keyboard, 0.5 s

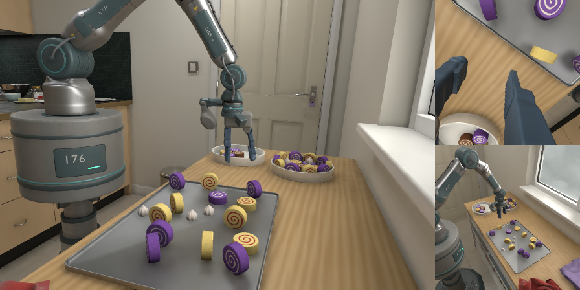R 48 245 855, 0 100 0, -100 0 -2, 62. Base. Camera 335, 1 23 97, 100 -3 0

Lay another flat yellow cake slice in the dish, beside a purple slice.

> d8 f5 s128 q12
